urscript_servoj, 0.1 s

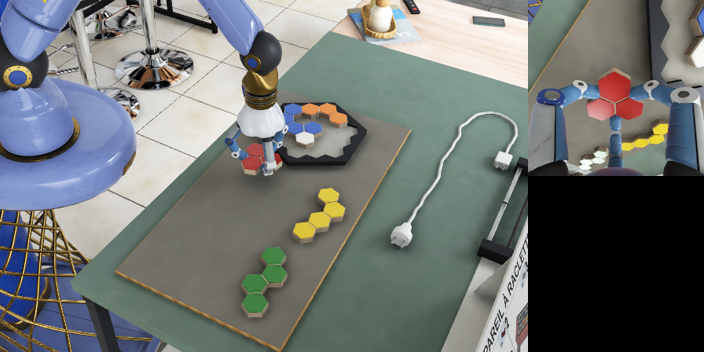R joints -36 36 -29 110 26 41 -11, 487 99 49, 0 0 -100, 100 4 0, 43, tips 0 -31 136, 26 13 132, -25 13 132. Torso joints 510. Base. Camera 728 -795 864, -19 71 -68, 97 26 0
servoj([-0.6271, 0.6288, -0.5053, 1.9167, 0.4590, 0.7099, -0.1927])
rq_move(178)
set_thumb([0.000, -0.031, 0.136])
set_index([0.026, 0.013, 0.132])
set_middle([-0.025, 0.013, 0.132])
set_torso([0.510])
set_base([0.000, 0.000, 0.0000])

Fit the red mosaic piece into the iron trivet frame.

servoj([-0.6111, 0.6985, -0.4521, 1.7401, 0.4102, 0.7965, -0.2727])
rq_move(205)
set_thumb([0.000, -0.012, 0.126])
set_index([-0.002, 0.003, 0.113])
set_middle([0.001, 0.001, 0.112])
